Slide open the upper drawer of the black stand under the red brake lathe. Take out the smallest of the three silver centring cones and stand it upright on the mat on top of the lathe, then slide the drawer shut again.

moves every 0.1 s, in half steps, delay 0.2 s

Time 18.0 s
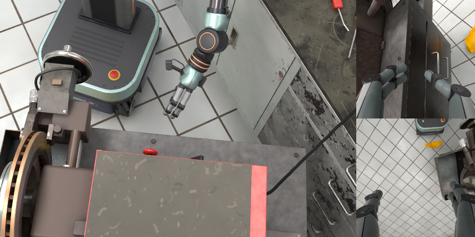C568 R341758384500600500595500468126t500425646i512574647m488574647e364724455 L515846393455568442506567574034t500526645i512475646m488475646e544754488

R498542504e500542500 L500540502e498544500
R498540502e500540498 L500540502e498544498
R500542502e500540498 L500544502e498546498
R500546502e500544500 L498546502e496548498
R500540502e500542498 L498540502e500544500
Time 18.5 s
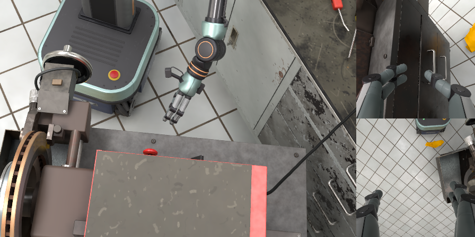C568 R341770384500600500595500468126t500425646i512574647m488574647e364736455 L515858393455568442506567574034t500526645i512475646m488475646e544765488

R500540504e500542500 L500540502e500544500
R500542504e500542500 L502542502e500544498
R500540504e500540500 L500538500e500542498
R498540502e500540498 L500540502e500544500
R498540502e500542498 L500540502e500544500
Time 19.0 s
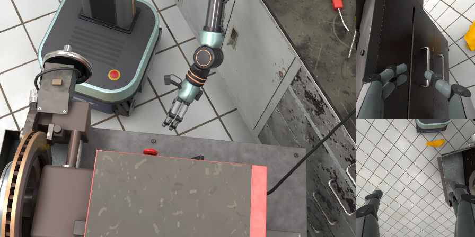C568 R341781384500600500595500468126t500425646i512574647m488574647e364748455 L515869393455568442506567574034t500526645i512475646m488475646e544777488

R500544502e500542500 L500544502e498546498
R500544502e500542500 L498542500e498546498
R500538502e500540498 L498536502e502542500
R498528504e498536496 L500528502e508538504
R498518504e498526498 L500518502e506526502
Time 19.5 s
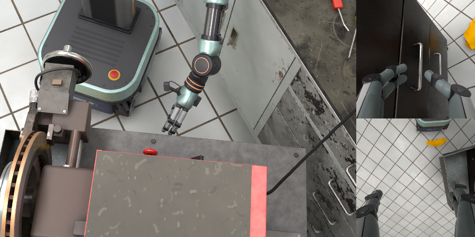C568 R341793384500600500595500468126t500425646i512574647m488574647e364759455 L515881393455568442506567574034t500526645i512475646m488475646e544789488

L500508502e502514500
hold
R500500502
hold
hold
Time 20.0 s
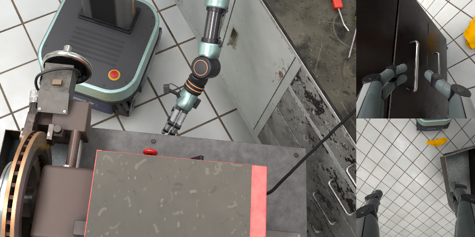C568 R341796384500600500595500468126t500425646i512574647m488574647e364765455 L515884393455568442506567574034t500526645i512475646m488475646e546794489

L496508494t500499500i500501500m500501500
L492516488t500496500i500504500m500504500
L485524481
L481530477500500498500t500496500i500504500m500504500
L479536475t500496500i500504500m500504500
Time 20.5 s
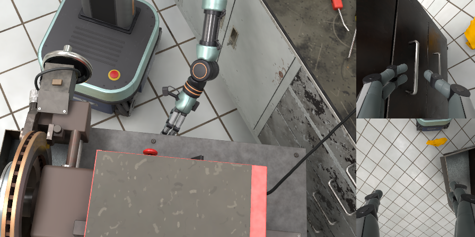C568 R341796384500600500595500468126t500425646i512574647m488574647e364765455 L514887391455568442506567574028t500523645i512478646m488478646e542797486

L481534475t500496500i500504500m500504500
L485528479t500496500i500504500m500504500
L489520484t500496500i500504500m500504500
L494510494t500496500i500504500m500504500
Lt500496500i500504500m500503500
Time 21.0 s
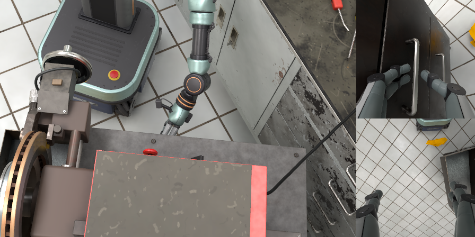C568 R341796384500600500595500468126t500425646i512574647m488574647e364765455 L510895385456568442507567574018t500518645i512483646m488483646e533801478

Lt500496500i500504500m500503501
Lt500496501i500504501m500503501
Lt500496500i500504500m500504500
L500498504t500495500i500505500m500505500
L501498514t500495500i500506500m500505500
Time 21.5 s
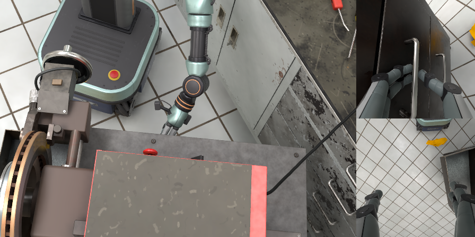C568 R341796384500600500595500468126t500425646i512574647m488574647e364765455 L509896384456569442507567574007t500513646i512488647m488489647e531801476

L503498528t500495500i500501500m500505500
L504500546t500499499i500504498m500501499
L504500564t500493496i500512494m500506496
L507500586t500486492i500521491m500514493
L510498598t500481488i500525488m500519490
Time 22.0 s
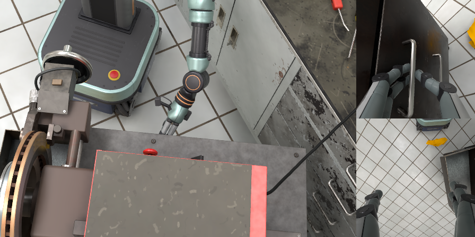C568 R341796383500600500595500468126t500425646i512574647m488574647e364765455 L509896389456569442507567574003t500507645i512483649m488490648e533801480

L512498610t500483490m500516492
L512498616t500483490i500522490m500513494
L512494616i500518492m500512494
L512494616
L512494616t500483490m500512494
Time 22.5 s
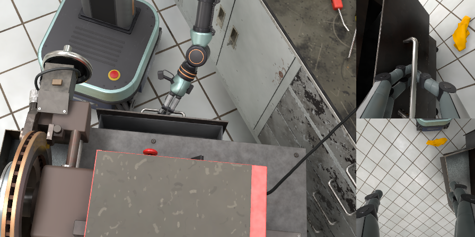C568 R341796384500600500595500468126t500425646i512574647m488574647e364765455 L512897414456569442507567574000t500503643i512492646m488498644e539797498

L512494614
L512494610
L512494604
L509494590
L509494572
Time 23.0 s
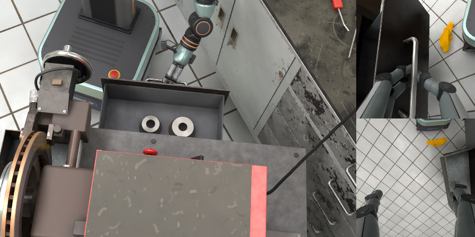C568 R341796384500600500595500468126t500425646i512574647m488574647e364765455 L514897441456569442507567574000t500503643i512492647m488498644e543789515

L506494554t500482489i500515493m500512494
L505494540
L505494524
hold
hold
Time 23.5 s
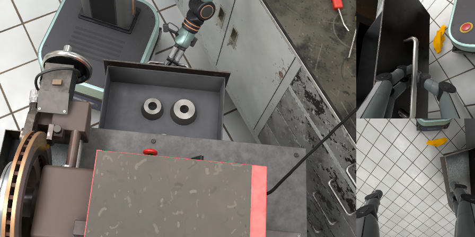C568 R341796384500600500595500468126t500425646i512574647m488574647e364764455 L515897455456569442507567574000t500503643i512493647m488498644e542785524

hold
Lt500491495i500507497m500506497
L502492506t500501500i500500501m500501500
L504492508t500502500i500499500m500499500
L504492510t500502500i500498500m500497500
L504492510t500502499i500497498m500496499
L504490512t500508500i500494498m500490500
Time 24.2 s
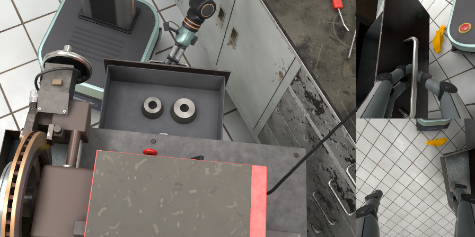C568 R341796384500600500595500468126t500425646i512574647m488574647e364764455 L516896456456569442507567574000t500506644i512490648m488497645e543784524

L509486518t500520501i500486498m500483501
L509480524t500524501i500482498m500478501
L497474528504500504500t500516501i500485499m500477499
L479470529512500508500t500506500i500494500m500488500
L455466526521498513500i500500501m500498501
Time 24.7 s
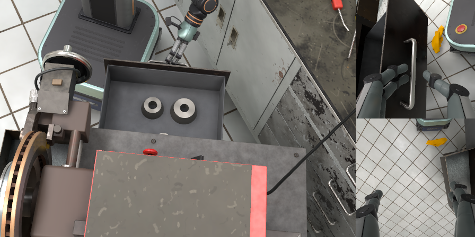C568 R341796384500600500595500468126t500425646i512574647m488574647e364764455 L517893460456569443507566574034t500527645i512474646m488477646e545781526

L439464522525496515500m500504501
L435464516525494515500
L438464510525494515500
L444462502523490515500t500500501
L450460494521488513500
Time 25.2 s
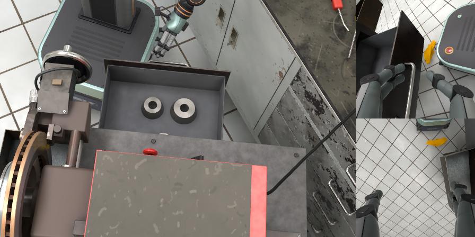C568 R341796384500600500595500468126t500425646i512574647m488574647e364764455 L504884466449573455497551586041t500529645i512471647m488471647e547774532

L457458482518484509500
L465458471518482507500
L474464457516478507500
L482470445516474505500
L489478432516470505500
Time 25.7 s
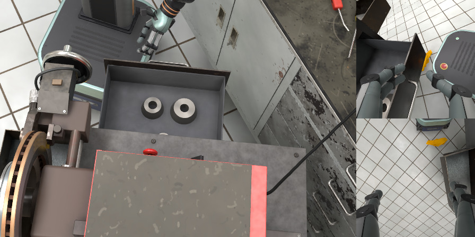C568 R341796384500600500595500468126t500425646i512574647m488574647e364764455 L492874461448576461481535592041t500529646i512472647m488472647e546772534

L497486424514466503500
L507500420514464503500
L515514417514464503500
L523526417514462501500
L527536421512462500500
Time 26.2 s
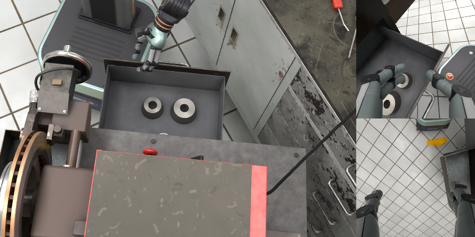C568 R341796384500600500595500468126t500425646i512574647m488574647e364764455 L492871442456579457455522587041t500529646i512472647m488472647e547779527

L531544425512462500500
L535550425512462502500
L539550428514462501500
L541550428514462501500
L545550428514462501500
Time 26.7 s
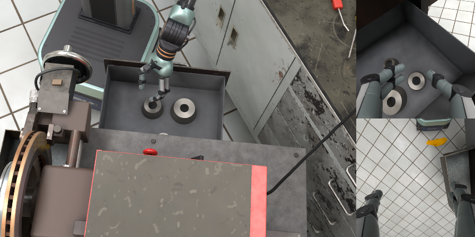C568 R341796384500600500595500468126t500425646i512574647m488574647e364765455 L500882421470584454428511569041t500529646i512472647m488472647e542791513

L545548430512462502500
L548546432512462500500
L546544436514464499500
L540536444512468502500
L532528455508474502500
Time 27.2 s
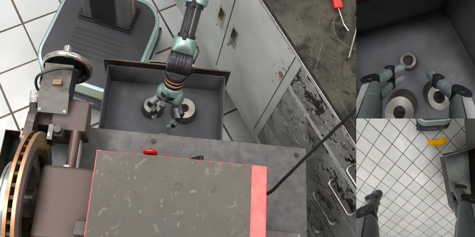C568 R341796384500600500595500468126t500425646i512574647m488574647e364765455 L512896403483589457409503542041t500529646i512472647m488472647e536799495

L523518473506484500500
hold
L502498500500498498500
hold
hold
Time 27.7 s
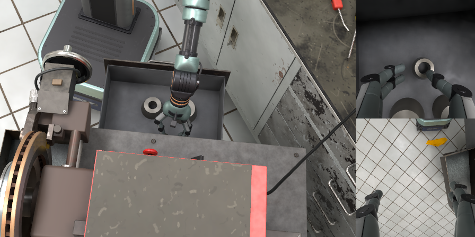C568 R341796384500600500595500468126t500425646i512574647m488574647e364765455 L519902395489591461404500527041t500529646i512472647m488472647e532802482

hold
L498510498t500494500i500505500m500505500
L498520496
L496528492t500494500i500505500m500505500
L496532492t500494500i500505500m500505500
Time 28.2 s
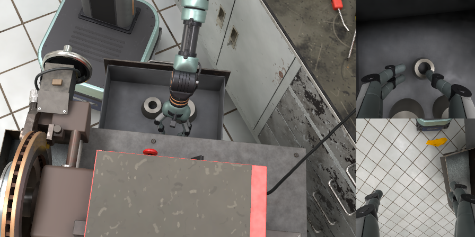C568 R341796384500600500595500468126t500425646i512574647m488574647e364765455 L518903394489591460404500527036t500527646i512474647m488474647e531802482

L496532494t500494500i500505500m500505500
L498528496t500494500i500505500m500505500
L498522496t500494500i500505500m500505500
L498516500t500494500i500505500m500505500
L500512504502500500500t500495500i500505500m500505500
